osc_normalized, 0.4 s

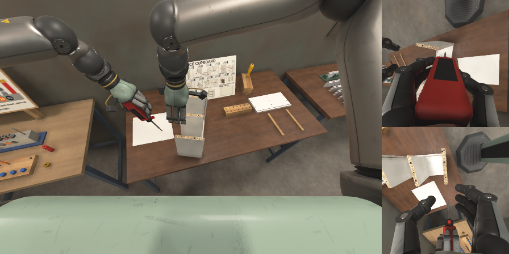R 455 47 431, 1 0 -100, -99 12 -1, 39, tips 0 -29 145, 23 28 146, 0 28 146, -23 28 146. L 476 196 415, -6 -41 -91, 10 90 -42, 35, tips 0 24 144, 23 -28 147, 0 -28 147, -23 12 137. Base. Head 0 57. Camera 124 4 855, 54 0 -84, 0 -100 0

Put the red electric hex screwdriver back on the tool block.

[0.005, -0.001, -0.002, 0.000, 0.000, 0.000, 0.37, 0.000, 0.000, 0.000, 0.000, 0.000, 0.000, 0.000, 0.000, 0.000, 0.000, 0.000, 0.000, 0.004, -0.001, -0.002, 0.000, 0.000, 0.000, 0.67, 0.000, 0.000, 0.000, 0.000, 0.000, 0.000, 0.000, 0.000, 0.000, 0.000, 0.000, 0.000, 0.183, -0.164, -0.033, 0.000, 0.000]
